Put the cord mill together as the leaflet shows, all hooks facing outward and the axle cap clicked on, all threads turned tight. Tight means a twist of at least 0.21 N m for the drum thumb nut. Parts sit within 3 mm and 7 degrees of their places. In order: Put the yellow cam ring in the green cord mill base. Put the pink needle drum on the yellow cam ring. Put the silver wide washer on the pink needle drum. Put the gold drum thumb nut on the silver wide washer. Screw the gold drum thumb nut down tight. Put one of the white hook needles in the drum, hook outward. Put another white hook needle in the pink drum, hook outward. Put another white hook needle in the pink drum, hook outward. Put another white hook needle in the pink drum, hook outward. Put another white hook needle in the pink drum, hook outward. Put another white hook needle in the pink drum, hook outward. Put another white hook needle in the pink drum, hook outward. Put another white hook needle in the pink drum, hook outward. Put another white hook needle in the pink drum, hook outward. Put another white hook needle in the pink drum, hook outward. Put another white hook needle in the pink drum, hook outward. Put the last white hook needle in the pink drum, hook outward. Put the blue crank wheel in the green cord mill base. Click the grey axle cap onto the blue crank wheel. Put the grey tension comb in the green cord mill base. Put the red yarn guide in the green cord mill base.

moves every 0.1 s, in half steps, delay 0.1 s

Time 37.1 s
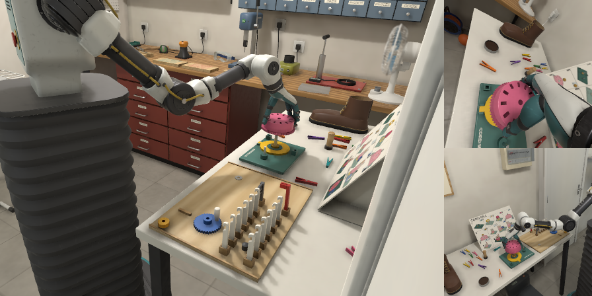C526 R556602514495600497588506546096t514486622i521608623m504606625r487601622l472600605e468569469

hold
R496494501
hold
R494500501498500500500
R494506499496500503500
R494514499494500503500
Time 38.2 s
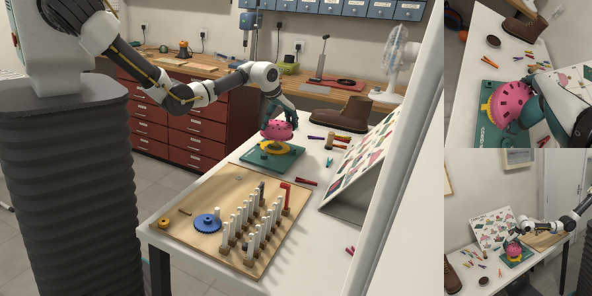C526 R556608514493600495588508546096t514486622i521608623m504606625r487601622l472600605e467569470

R498506500
R496504501
R496500501
hold
hold
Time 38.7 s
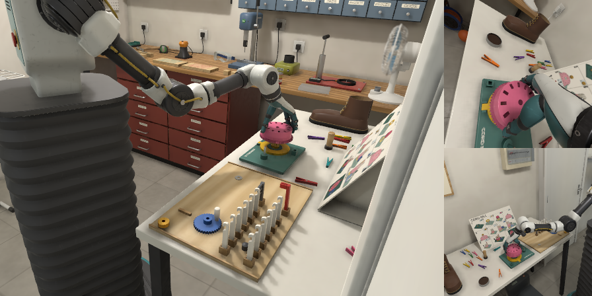C526 R556610514494600495588508546096t514486622i521608623m504606625r487601622l472600605e467570469

hold
hold
hold
R496496499
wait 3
R496504501
R496514501
R496526501t499521504m500489501r501496501
R496530501
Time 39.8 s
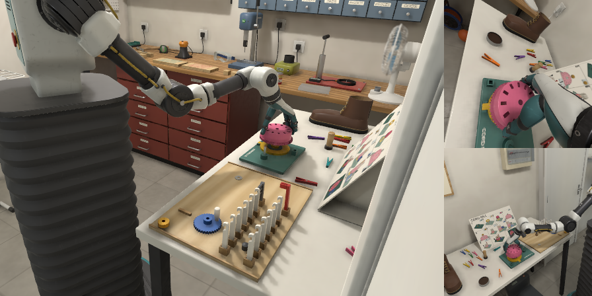C526 R556613514494600495588508546096t514486622i521608623m504606625r487601622l472600605e466570469

R496526501
R496518501t499515503i499489503m500492501r501497501
R496508501502500500500t500505501i500496501m500497500r500499500
R496502501t500499500i500501499m500501500r500501500l500501499
Rt500497499i500503498m500503499r500503500l500503498
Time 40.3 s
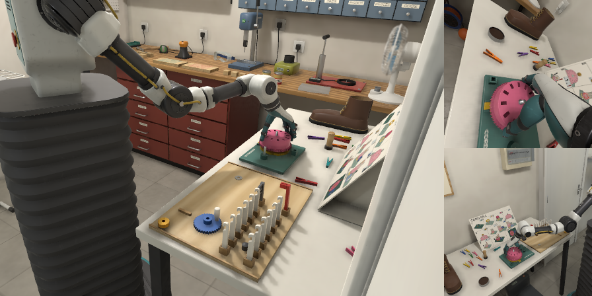C526 R556618514493600495588508546096t514485622i521609622m504607624r487602622l472600605e466571469

Rt500496498i500505497m500505498r500504500l500506497
Rt500490494i500512493m500511494r500512495l500512492
Rt501491494i500508495m500508496l500509494
Rt501496497i500502499m500504497r500509495
Ri500496503l500502498
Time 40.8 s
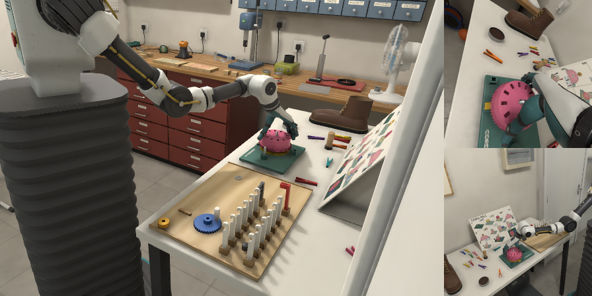C526 R555618514493600496588508546096t515474616i521619616m504617620r487615617l472612597e466571469

Rt500502501m500499500l500501499
R496496499t501502500i500498501l500501499
R496490499
R496482501t500502500
R498468500
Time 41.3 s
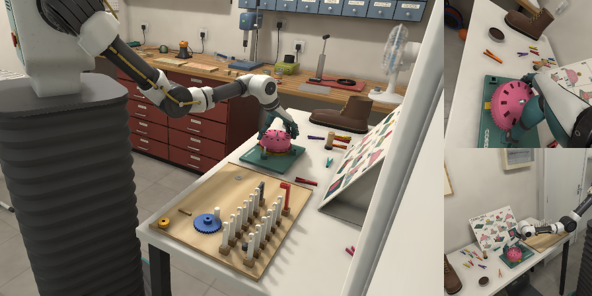C526 R555617514493600496588508546096t516478617i521615618m504616620r487616616l472613596e466571469

R498454500
R498452500
R498460500
R496476501
Rt501499500
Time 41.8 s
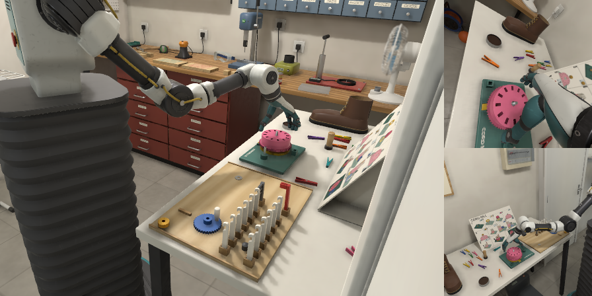C526 R555608514494600496588508546096t515479617i521615618m504616620r487616616l472613596e467570469

hold
Rt500499500
Rt499500500
hold
Rt500501501i499498501m500491502r500498501
Rt500504503i497495503m500461498r500477503l500491506
Rt500508505i495492505m501440479r501438489l504458510
Rt500509505i495492504m502442459r502431463l507431489
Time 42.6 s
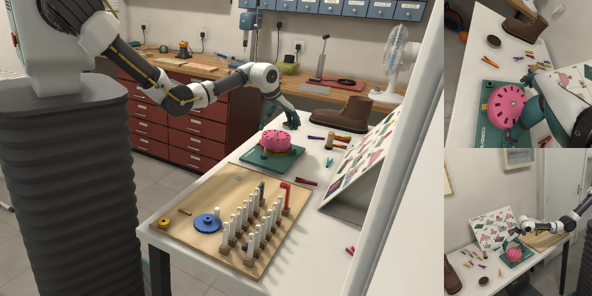C526 R555608514493600496588508546096t515480619i519613620m504590620r487602619l472607600e467570469

Rm502467461r503452449l506439461
Rt500503501r502483465l504470457
Rl501495473
Rm500499495r500500498l500500491
Rr500500495l501500496
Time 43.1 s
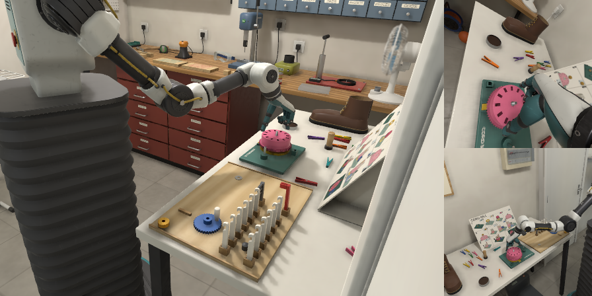C526 R555608514493600496588508546070t515488623i515602625m506544578r490540571l478539562e467570469

Rr500500498
R493496495t500516501i500489500r500500497
R487496484t500517500
R473496464t500515497i500489499
R459496440502498498500t500510492i500490488
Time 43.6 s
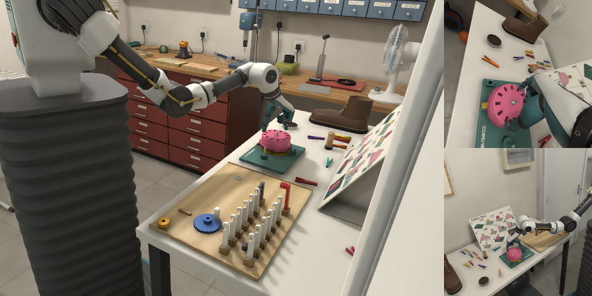C526 R554608512494600496588508546050t515503624i515591625m506544574r490540567l479539559e465573467

R443496421t501511484i501488483
R435496406502496498500t500509486i501490485
R430496403504496497500t500511490i501491492
R429498399504496497500t499501499i500500501r500500499
R429498399504498497500t501507498i501494498m500500498r500500497l500500499
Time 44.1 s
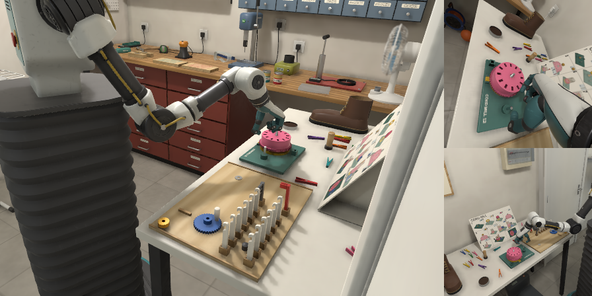C526 R540608491497600498587504548026t516518607i516575608m506544574r490540567l479539559e452586443

R429498399502498498500t500501499i500498499m501500500r500500499l500500501
R430506401502496498500t500506498i501492497m500500499r500500499l500500499
R432520402502496498500t500501500i500499500m500500501r500500501l500500501
R443542421t500502499i500496499m499500500l500500499
R460564448502498500500t501500500i500502501m500500501l500500501
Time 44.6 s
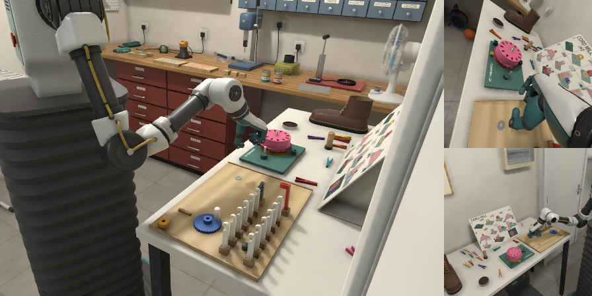C526 R523611466500600499586500551019t516523606i517570607m506544574r490540565l479539559e440585406

R477568474
R490554492
R498532500
hold
hold
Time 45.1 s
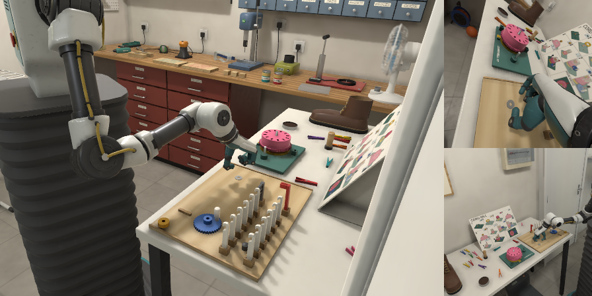C526 R519624461500600500586500551020t517523606i517571608m506544574r490540566l478539560e434585402

hold
hold
hold
hold
R501498504
R503498506
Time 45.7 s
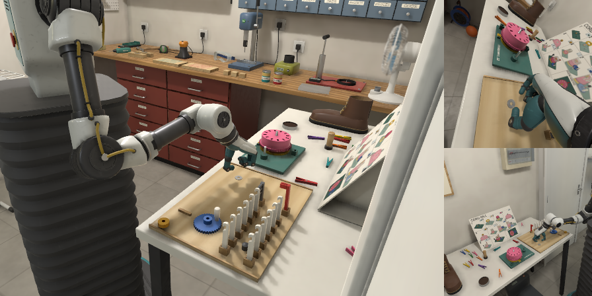C526 R519624460500600500586500551020t517523606i517571608m506544574r490540566l478539560e434585402

hold
hold
hold
R499506496
R499516494
R499530494
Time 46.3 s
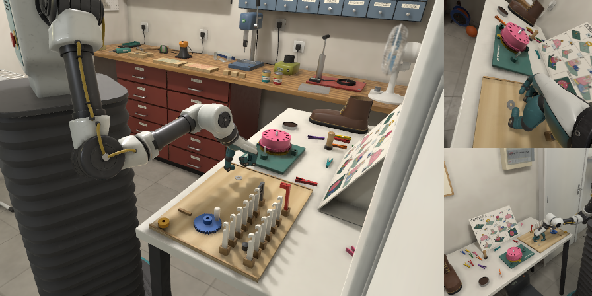C526 R520625460500600500586500551020t517523606i517571608m506544574r490540566l478539560e434585402

R500538498
R500534502
R499524504t500505500i500495500
R498510502
R498504500i500495500
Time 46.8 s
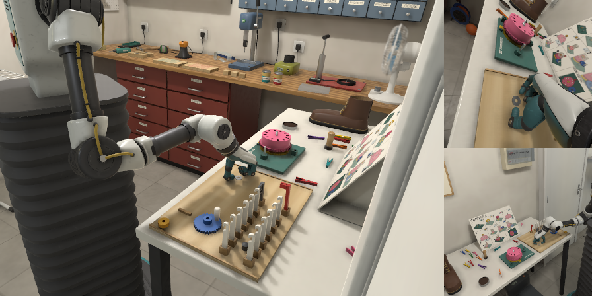C526 R520633460500600500586500551017t517525606i517569608m506544574r490540566l478539560e431587404

Ri500495500
Rt500501500
Rt500501500i500495500
Rt501503500i501495500
R498500502t500504500
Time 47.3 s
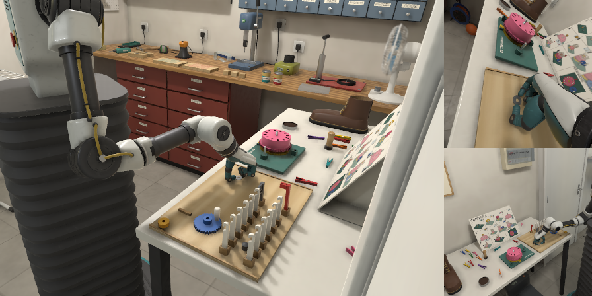C526 R520633460500600500586500551010t517528606i518563607m506544574r490540566l478539560e431587404

Rt500502500i500498500
Rt500501499i500498499m500500499l500500499
Rt500503498i500496498m500500497r500500497l501500497
hold
Rm500500497r500500497
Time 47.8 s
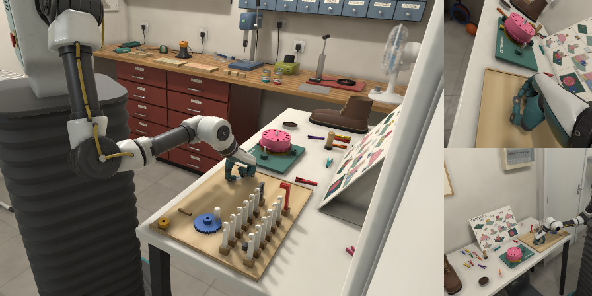C526 R520633460500600500586500551008t517530606i518563607m506544572r490540564l479539557e431587404

Ri501495499m500500497r500500497l500500498
R500498502
R500492502m500500497r500500497l500500498
R500484502t501503498m500500497r500501497l501501498
R500474502
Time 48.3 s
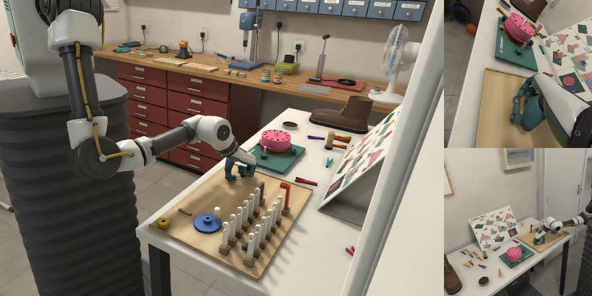C526 R520632460500600500586500551008t517530607i518563608m506544567r490540560l479540555e432586404

R499456504m500500497l500501498
R501434504t500502499m500501498r500501499
R514428524t499501499i500496498m500501500
R538442554500502500500m500500502r500501501l500500501
R558458585t500501499
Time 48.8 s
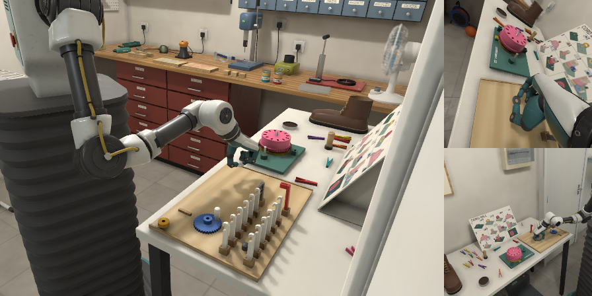C526 R523619464500600500586500551009t517530607i518562608m506545566r490541558l478541553e438586406

R566466598m500499502
R567468600498502500500
R564470598498504500500
R564470596
R564468594500504498500
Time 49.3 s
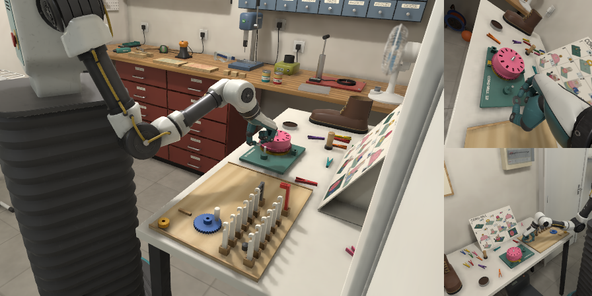C526 R539612488499600500587501549008t518530607i518562608m506544568r490542559l478541554e451587441

R565468594i501496498
R564468594t499502499m500500499
R558480587500502498500t499503498i501495497r500500499
R547498571m500501498l500500499
R530516545t500503498m500501498r499500498
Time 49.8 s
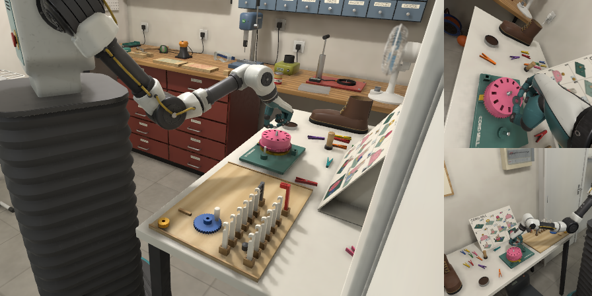C526 R555607510499600499588501547008t517530607i518562608m506544567r490542559l478541554e464574464

R512524520502502498500i501495498
R501522504m500500499r500501499
R496512499
hold
hold
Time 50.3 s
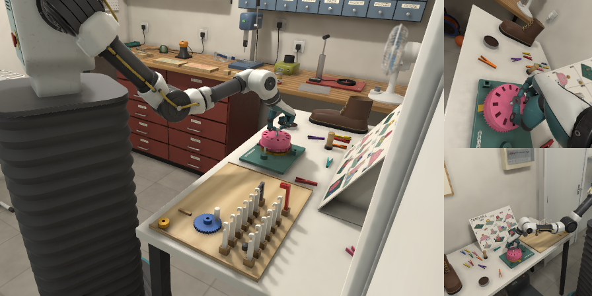C526 R557611512500600500588500547008t518530607i518562608m506544565r490543558l478541553e465573466

hold
hold
hold
R495496497
hold
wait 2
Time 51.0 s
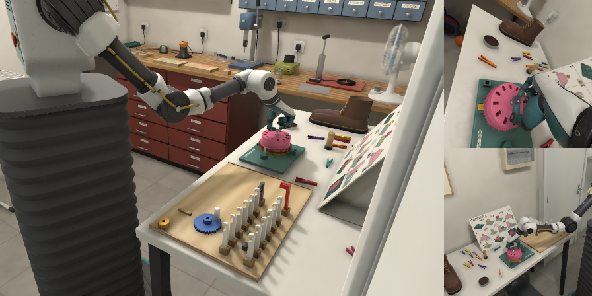C526 R557611512500600500588500547008t518530607i518562608m506544565r490543558l478541553e464573466

R496500501502500500500
R496504501
R498506500
R498506500
hold
R496498501502500498500
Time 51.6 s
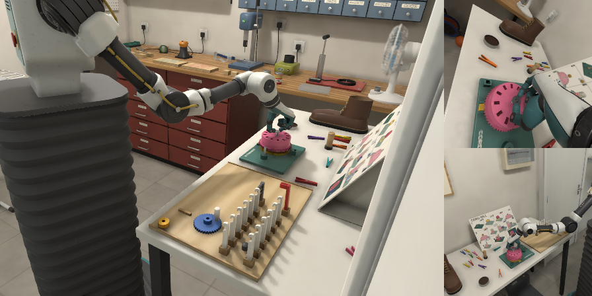C526 R557613512500600501588500547008t518530607i518562608m506544565r490543558l478541553e464574465

R498496500
hold
hold
R496500501
R496506501
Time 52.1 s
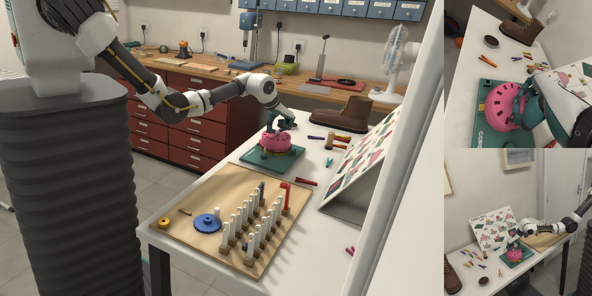C526 R557614512501600502588499547008t518530607i518562608m506544565r490543558l478541553e464574465

R496510501
R498508500t500502499i501496498l500500499
R498504500t500501500i500499500l500500499
R498502500t500499500i500501500l500500501
Rt500496501i500503500l500500501
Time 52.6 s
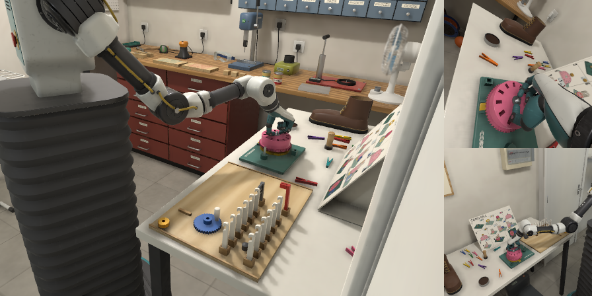C526 R557616512501600502588499547009t518530607i518563608m506544565r490543557l478541552e464574465

Rt499494501i499506500
Rt500493500i499508500m500499504r500500502l501499502
Rt499493500m500500506r500498506l501499504
Rm500500506l500500503
R496494501t500499499m500500505r500500503l500500503
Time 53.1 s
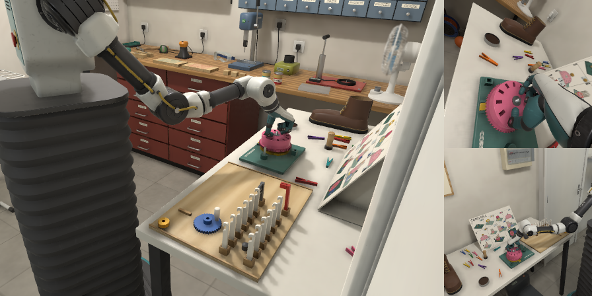C526 R557616512501600502588499547022t517521607i517571608m506544570r490541562l478540556e464574465

R496484501t500501499m500500504r500500502
R496472501r500500502
R498454500t500501500m500500501r500499503l501500501
R498444500
R498450500l500500501
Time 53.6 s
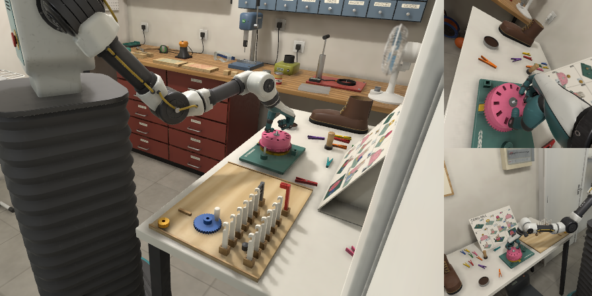C526 R557609512501600502588499547021t517522606i517571608m506544574r490540566l479540558e464574465

R496466501
Rl500499501
R498492500
hold
hold
hold
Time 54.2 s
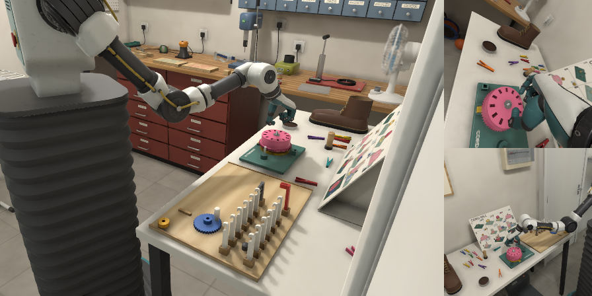C526 R557605512501600502588499547020t517522607i517571608m506544574r490540566l479539559e465573466

Rt500499502i499502503m500500502
Rt501493510i500510512m499502516
Rt501481517i501523517m498517538
Rt498472515i505529512m499549547
Rt499474506i506519504m501558533
Rt498485500i506507500m502541513
Rt499493498i503503499m501522501
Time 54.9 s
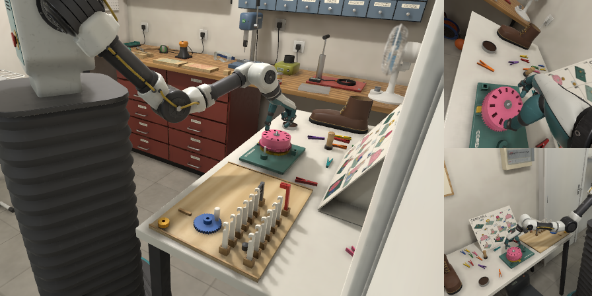C526 R557605512501600501588499547090t516492624i521602625m505594626r490540566l479539559e465573466

hold
hold
R487496494500498500500t500503501i500499500m500499500
R475496484500492500500t500517501i500489500m500488499
R452496468500484500500m500488500
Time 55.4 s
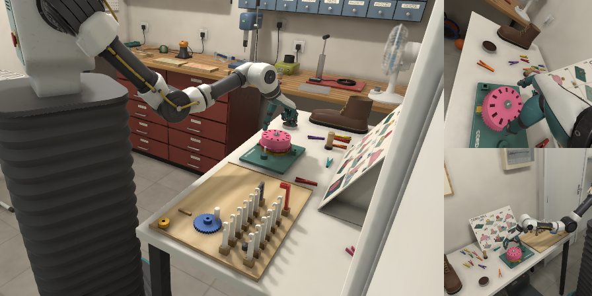C526 R555605511501600501588499547096t515490624i523601626m506605626r490540566l479539559e464575464

R433494455500476500500m500489500
R415496442500470500500t500511500i501492499m500488500
R405496436498464500500t500513500i500489500m500488500
R400498430498462500500t500508500i500488500m500488500
R401496432498462502500t500504500i500495500
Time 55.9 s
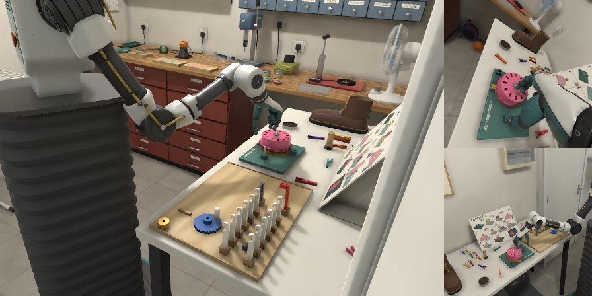C526 R537605498501600501574498567056t515513624i524584625m506585625r490540566l479539559e452586445

R401498432500464502500t500502500i500495500m500495500
R401498432500464502500t500501500i500499500m500499500
R401498432498464502500t500505499i500496499m500497499r500500498l500501498
R403496434498464502500t500501500i500499500m500498500r499500500l501500500
R408498439498466502500t500505500i500497500m500496500r500500498l501500499
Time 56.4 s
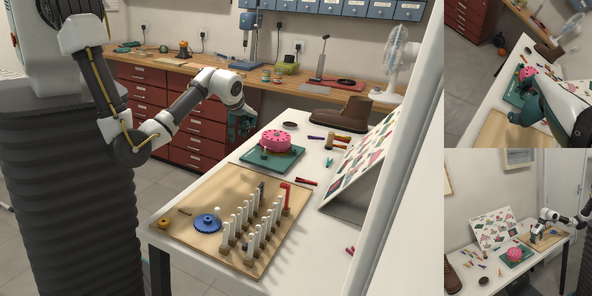C526 R513605481501600500551499586045t515518624i524577625m506578625r490540565l478539558e443587412

R420498447500470502500t500501500i500500501m500499500r500500501l500500501
R441498464500478502500t500499500l500500501
R462498478500486502500
R482498493
hold
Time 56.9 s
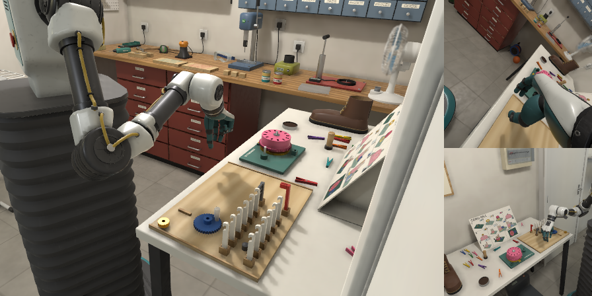C526 R498605470501600500533500595044t515518624i524577626m506576625r490540566l479539560e442574387

R499498504500498502500
hold
hold
hold
hold
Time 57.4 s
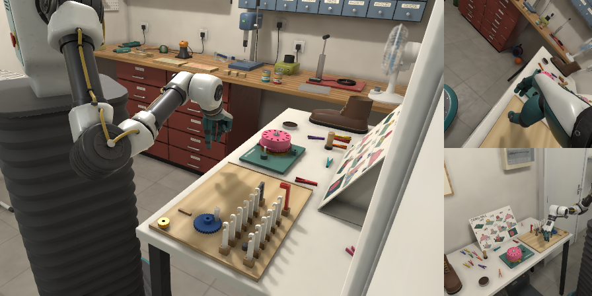C526 R497605470500600500532500595044t515518624i524577626m506576625r490540566l479539560e443573386

R501500504
R503500506
hold
hold
R499498504
hold
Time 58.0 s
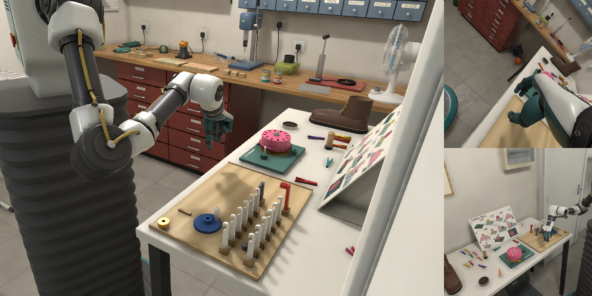C526 R498605470500600500532500595044t515518624i524577626m506576625r490540566l479539560e443574387

hold
B498499499
B494496496
B487492491
B479488486
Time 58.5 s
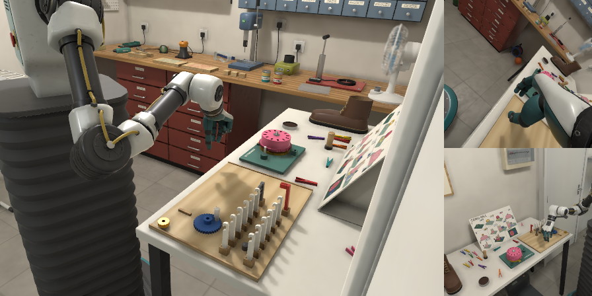C526 R497605469500600500532500595044t515518624i524577626m506576625r490540566l479539560e441574384

B472484482
B466481479
B462478476
B458477474
B458476473
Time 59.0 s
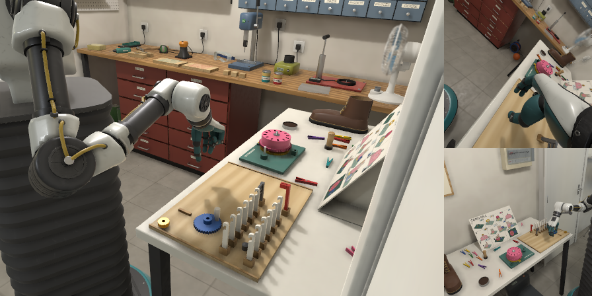C526 R489605443500600500539500592044t515518624i524577626m506576625r490540566l479539560e425574362

B458476473
B459477473
B462479475
B466481478
B472484482
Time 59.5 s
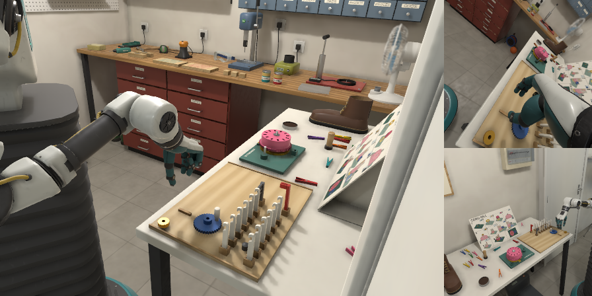C526 R475605413500600501547499588044t515517624i524577626m506576625r490540566l479539560e405574339

B478487486
B485491490
hold
hold
hold
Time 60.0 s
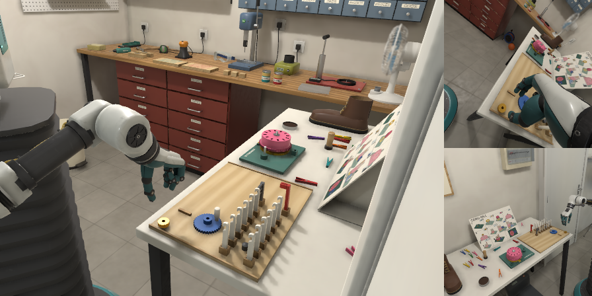C526 R469605401500600501551499586044t515517624i524577626m506576625r490540566l479539560e398575332

hold
hold
hold
hold
hold
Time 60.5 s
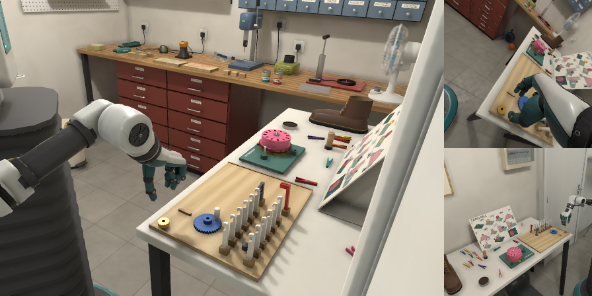C526 R469605401500600500551500586044t515517624i524577626m506576625r490540566l479539560e398574331

hold
hold
R500512502
R500530500
R500556498500502500500
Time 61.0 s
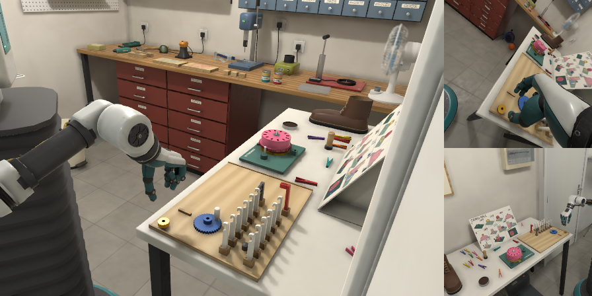C526 R470607401500600500551500586044t515517624i524577626m506576625r490540566l479539560e397575333

R500574498498504500500
R500580500
R500570502
R500552502
R500534502t500506500i500493499m500494500
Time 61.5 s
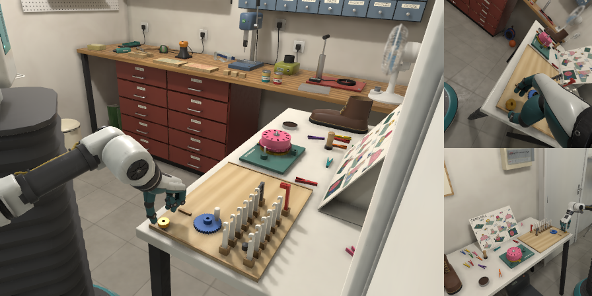C526 R470624401500600500552500585044t515517624i524577626m506576625r490540566l479539560e389583343

R500516502t500512500i500487499m500488500
R500506502i500487500m500488500
Rt500510500i500493500m500493500
Rt500504499i500499499m500499499r500500499
Rt501510497i499497498m500497498r500500497l500500498
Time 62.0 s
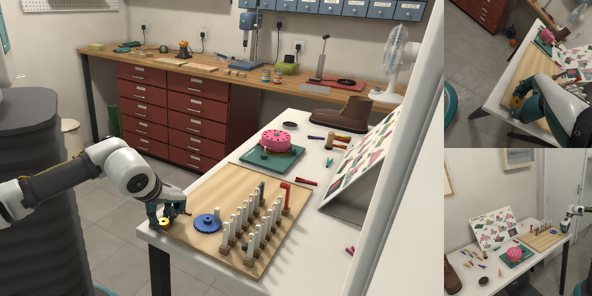C526 R470627400500600500552500585023t515527625i524564626m506565625r490540566l479539560e388584345

Rt501515495i499494498m500494497l501500497
Rm500493498r500500497
Rt501514496i499493498m500492497r500500497l501501497
Rr500500497
R501492504t501514496i499493498r500500497l500500498
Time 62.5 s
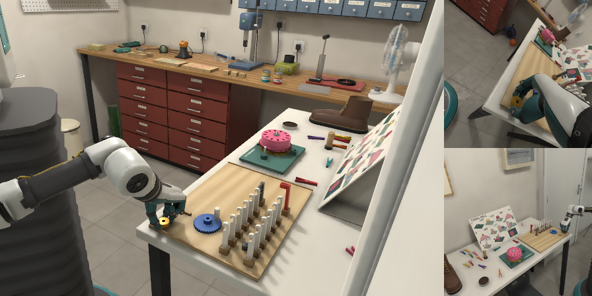C526 R469628400500600500552500585020t515529624i523563625m506564625r490540562l479540556e388584345

R501482504r500500497l500500498
R500462502t501509498i500496500m500495499l500500498
R500438502r500501497l500501498
R521432513i499496499l500501498
R556444531500502500500m500494498
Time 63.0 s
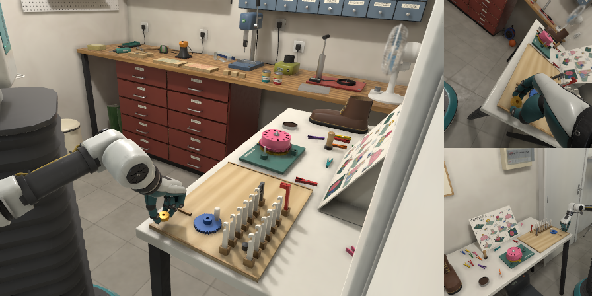C526 R470619400500600500552500585020t515529624i524563625m506565625r490541558l479540553e392581340

R588462547t501511498i499495499m500493498r499501499l500501499
R602472557500502500500
R606476558500502500500t501513497i499494499r499501499l500501499
R603478555500504500500t502515496i499493498m499492497r500502499
R603478553t502517495i499492497m499491496
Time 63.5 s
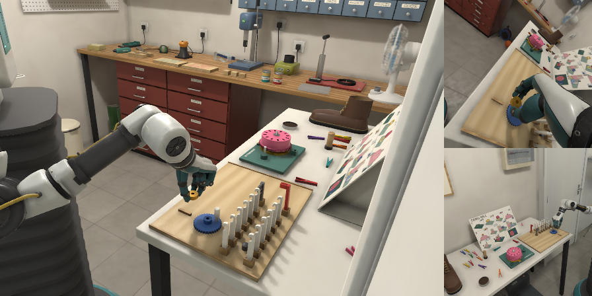C526 R492611412499600500554500584020t515529624i524563626m506564625r490542556l478542551e413587366

R601478551500504498500
R599476553
R599476553500504498500i499493498
R595478552
R587480545500504498500
